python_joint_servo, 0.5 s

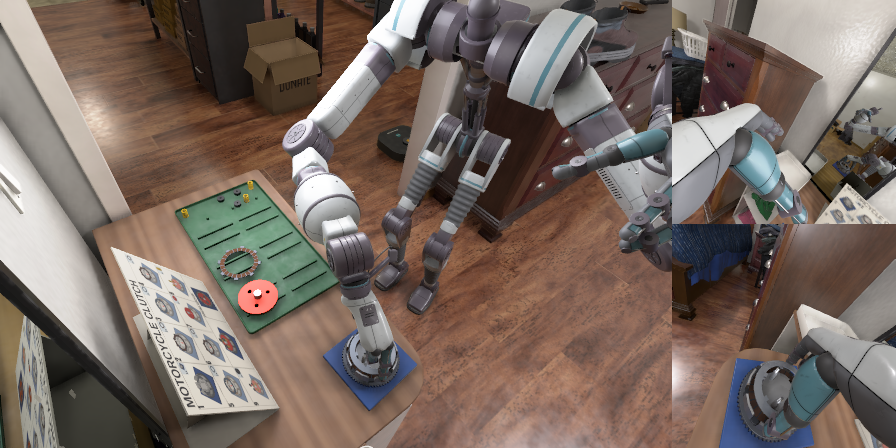R joints 82 10 -65 78 55 -60 2, 763 216 73, -6 5 -100, 55 83 1, 70, tips 22 -3 154, 21 119 156, 9 55 81. L joints 47 56 24 138 52 -91 94, 598 408 557, 67 -50 -54, -64 -76 -9, 119, tips 21 13 152, 30 -130 154, 6 -130 154. Torso joints 449. Base. Camera 1135 363 899, -54 -41 -73, -64 76 5
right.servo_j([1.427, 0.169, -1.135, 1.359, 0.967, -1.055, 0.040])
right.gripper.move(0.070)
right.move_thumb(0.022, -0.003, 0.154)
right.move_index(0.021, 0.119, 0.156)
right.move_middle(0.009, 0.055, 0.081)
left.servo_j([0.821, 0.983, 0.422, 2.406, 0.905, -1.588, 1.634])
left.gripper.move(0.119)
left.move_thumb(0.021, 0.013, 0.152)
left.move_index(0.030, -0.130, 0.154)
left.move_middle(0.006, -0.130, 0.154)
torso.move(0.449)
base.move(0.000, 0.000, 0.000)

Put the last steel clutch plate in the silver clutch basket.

right.servo_j([1.426, 0.169, -1.135, 1.360, 0.966, -1.055, 0.040])
right.gripper.move(0.071)
right.move_thumb(0.022, -0.004, 0.154)
right.move_index(0.021, 0.120, 0.156)
